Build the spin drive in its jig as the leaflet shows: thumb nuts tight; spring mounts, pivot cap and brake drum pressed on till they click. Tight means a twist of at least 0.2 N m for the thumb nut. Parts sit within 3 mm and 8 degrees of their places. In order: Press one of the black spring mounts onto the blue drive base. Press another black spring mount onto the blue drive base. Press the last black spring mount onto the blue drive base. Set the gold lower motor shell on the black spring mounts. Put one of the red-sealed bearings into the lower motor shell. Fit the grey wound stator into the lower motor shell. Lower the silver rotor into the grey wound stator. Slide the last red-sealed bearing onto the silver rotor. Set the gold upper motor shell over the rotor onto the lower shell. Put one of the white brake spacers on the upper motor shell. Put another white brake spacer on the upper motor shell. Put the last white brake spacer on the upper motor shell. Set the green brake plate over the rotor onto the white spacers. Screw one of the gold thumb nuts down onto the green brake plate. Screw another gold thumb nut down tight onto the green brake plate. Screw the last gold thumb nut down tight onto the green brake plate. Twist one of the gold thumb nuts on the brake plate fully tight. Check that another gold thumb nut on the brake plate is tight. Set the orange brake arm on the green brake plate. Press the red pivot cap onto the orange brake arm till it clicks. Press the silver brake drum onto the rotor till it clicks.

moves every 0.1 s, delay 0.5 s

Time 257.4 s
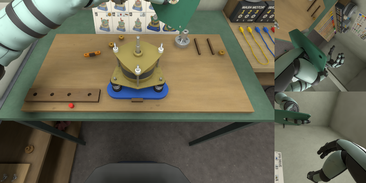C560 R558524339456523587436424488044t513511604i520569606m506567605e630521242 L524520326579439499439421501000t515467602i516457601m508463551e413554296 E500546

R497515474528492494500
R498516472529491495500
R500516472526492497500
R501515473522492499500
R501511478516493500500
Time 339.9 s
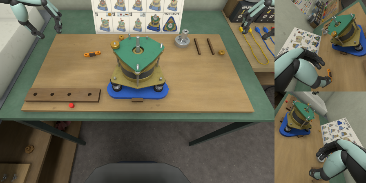C560 R577553324500600501419500559033t512517604i520562605m505562605e628549260 L442554326501600501421501439029t513482604i520441605m505440605e378518257 E500546

hold
hold
L500499499
hold
R499499499500499500500
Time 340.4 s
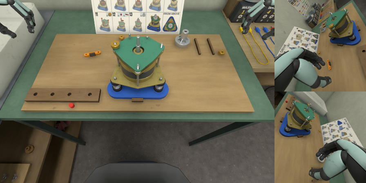C560 R577553324500600501419500559033t512517604i520562605m505562605e628549260 L427553326500600500418500443029t513482604i520441605m505440605e374519250 E500546

R497498499500498501500
R493498500502495503500e499499502
R488498501504491505500e499498502
R483496501505488507500e498498504
R477495501506486510500e497499506
R473493502508484513500e497498506
R470489504510484517500e498497504
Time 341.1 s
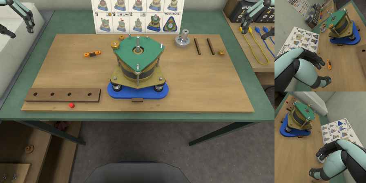C560 R576553324500600501418499557033t512517604i520562605m505562605e628549260 L427553326500600500417500444029t513482604i520441605m505440605e374519249 E500546

R468485505511486520500e498497504
R468481507511489523500e498498504
R470476511511493526500e498498504
R475473517511499529500e497498505
R482472525510506529500e497498505
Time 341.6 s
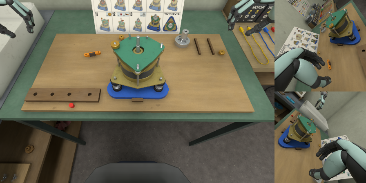C560 R565551326483598509408481535033t512517604i520562605m505562605e627548261 L427553326500600500417500444029t513482604i520441605m505440605e374519249 E500546

R491474533507513528500e498497504
R501480540504520525500e497497505 Le502498502
R512490548500526521500e497498505 L500498499
R522502551495530516500e497497505
R530517550490533510500e497497505
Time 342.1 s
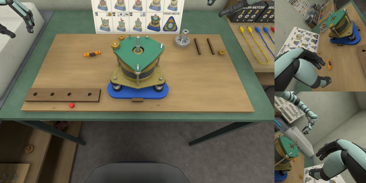C560 R547540332441578522422438512033t512517604i520562605m505562605e626545263 L427553326500600500417500444029t513482604i520441605m505440605e374519249 E500546

R537532547486535504500
R542544538481534498500e498497503
R544554526477530493500e498494503
R543561513473526490500e498496503
R540562500472522488500e498497503
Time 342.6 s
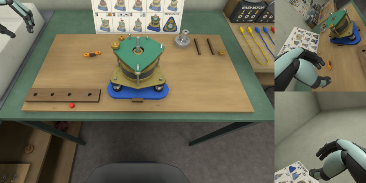C560 R550532357430549551463413532033t512517604i520562605m505562605e625542266 L427553326500600500417500444029t513482604i520441605m505440605e374518249 E500546

R535559489471517488500e497494504
R530554481471513488500e497495504
R525545477473509489500
R520538475476505491500
R515529475479503493500
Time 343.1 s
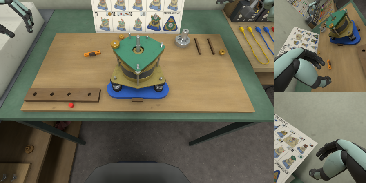C561 R573558375467573559490435575033t512517605i520562605m505562605e624539266 L427553326500600500417500444029t513482604i520441605m505440605e374518249 E500546

R510521479483502495500
R507513484488501496500
R504507490493500498500
R501502495
hold
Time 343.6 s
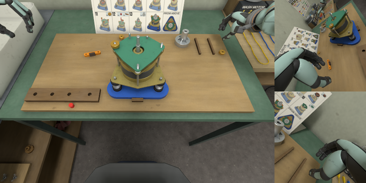C560 R590588365494598520500480598033t512517604i520562605m505562605e624537267 L427553326500600500417500444029t513482604i520441605m505440605e374518249 E500546

hold
R501505498499500499500
R501511498
R500513499
R500511499
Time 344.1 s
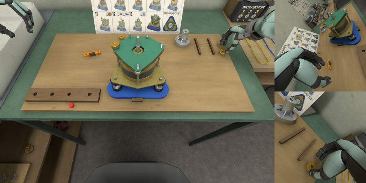C560 R593595357500600501501500600033t512517604i520562605m505562605e624537267 L427553326500600500417500444029t513482604i520441605m505440605e374518249 E500546

R501506499
hold
hold
Rt500504500i500498500m500497500
R499499499t500506500i500496500m500495500
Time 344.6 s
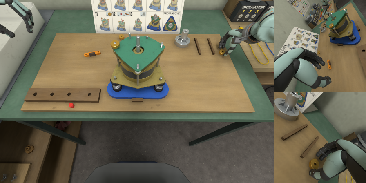C560 R593600357501600499501501600033t512517604i520562605m505562605e624539268 L427553326500600500417500444029t513482604i520441605m505440605e374518249 E500546

hold
Rt500505500i500496500m500495500
Rt501505500i500496500m500495500
Rt501505500i500496500m500495500
Rt501500500i500495500m500501500
Rt500503499i500499500m500498499
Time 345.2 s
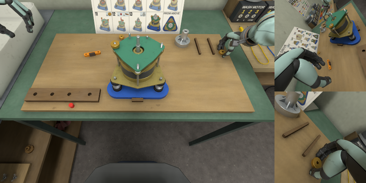C560 R594602357501600499501500600029t512519605i520561605m505560605e624540268 L427553326500600500417500444029t513482604i520441605m505440605e374518249 E500546

Rt501511497i499497499m500495498
Rt502519495i499494498m500491497
Rt502523493i499491497m499489496
Rt502521493
Rt502521493i499490497
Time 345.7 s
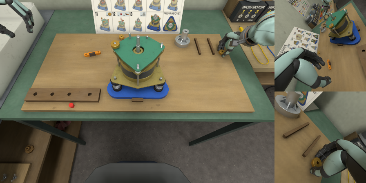C560 R593601357501600499501501600022t512521605i520555605m505555606e624540268 L427553326500600500417500444029t513482604i520441605m505440605e375518249 E500546

hold
hold
R500492499500499500500t501518494i498491497m500492497
R500483499500497500500t501516496i498492498m501493498
R499472499500493500500t501514496i498493498m501494498
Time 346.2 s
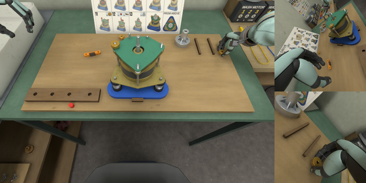C560 R593602357501600499501501600018t513524605i520555605m505554605e624540268 L427553326500600500417500444029t513482604i520441605m505440605e375518249 E500546

R498463498500489500500
R496455497500485500500e500483496
R493450496500483501500t502517495i499492498m499492497
R488449494500482501500t502519494i499491497m499490496
R483452492500480500500t502521493i499490497
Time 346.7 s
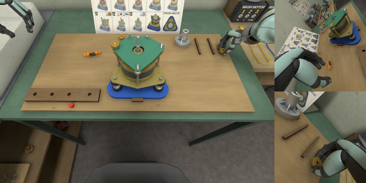C561 R593598357501600499499501600018t512524605i520555605m505554605e624538267 L427553326500600500417500444029t513482604i520441605m505440605e374518249 E500546

R476456489500477500500
R469461486500475500500
R462470483499472500500i498490497
R457479481499469500500
R454487480499467501500
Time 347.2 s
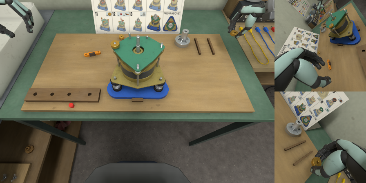C560 R590575355500600500471500596019t512524605i520555605m505554606e624530265 L427553326500600500417500444029t513482604i520441605m505440605e374518249 E500546

R453493479499466501500
R453497479500466500500
R452498478500467500500
R452499478499467500500e476503526
R453499478499466500500
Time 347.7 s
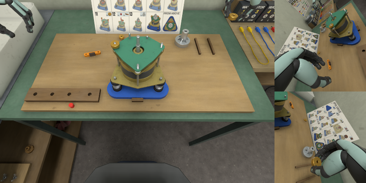C560 R572557348501600500429501570018t512524605i520555605m505554605e621527269 L427553326500600500417500444029t513482604i520441605m505440605e374518249 E500546

R452499478499466501500
R453500479499467501500
R458500481500471500500t502517494i499491497m500492496
R465501483500475500500t502519493i499490497m500491496
R476503488500482501500t502520493
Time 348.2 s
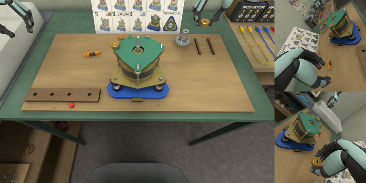C560 R546555337501600501401501514018t512524605i520555605m505554605e612529280 L427553326500600500417500444029t513482604i520441605m505440605e374518249 E500546

R487504492500490501500t502518494m500492497
R495502496500496500500t501516495i498492497m500493497
Rt501514496i498493498m500494498
R501499499
hold
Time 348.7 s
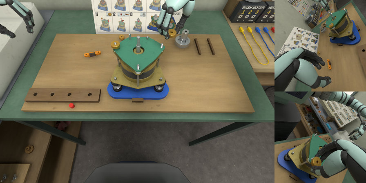C560 R523556327501600501410501456018t512524604i520555605m505554605e595531293 L427553326500600500417500444029t513482604i520441605m505440605e375518249 E500546

Rm500493497
hold
R502499499
R503499499
hold
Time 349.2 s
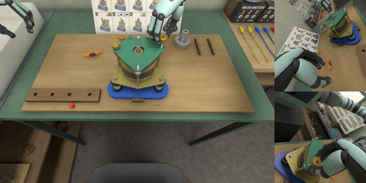C560 R519557325501600500415501448019t512524604i520555605m505554605e591532295 L427553326500600500417500444029t513482604i520441605m505440605e375518249 E500546

hold
hold
R500501498
R500504498
R501505498
